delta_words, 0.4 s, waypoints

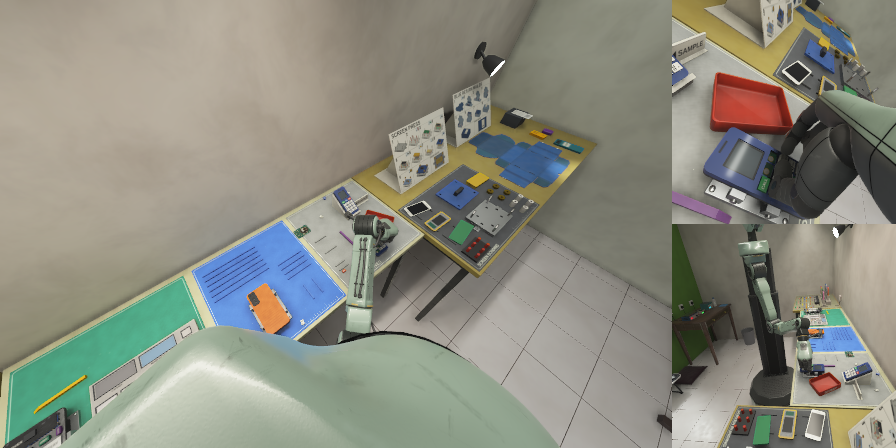R 171 767 522, -5 100 7, 81 0 59, 2, tips 22 40 129, 25 70 131, 8 54 75, -14 51 68. Base. Head 40 52. Camera 805, 0 78 62, 100 0 0

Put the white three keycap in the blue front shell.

R right 0 open 3t500498500i500502500m500499501r500499501 B500500500
